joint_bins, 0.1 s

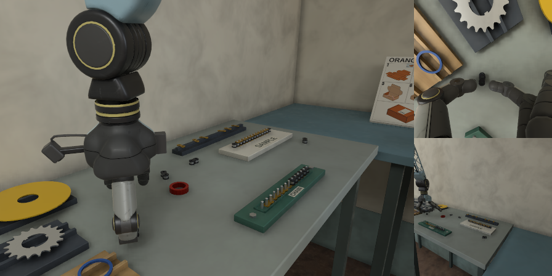R joints -34 46 -4 111 1 22 63, 599 299 883, 4 -3 -100, 84 -55 5, 22, tips 0 -24 158, 30 125 157, 0 22 160, -30 125 157. Torso joints 606. Camera 221 524 1159, 65 -70 -30, -74 -68 0

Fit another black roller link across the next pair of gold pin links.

128 129 128 128 128 127 128 22 128 129 128 128 128 128 128 127 128 128 128 128 128
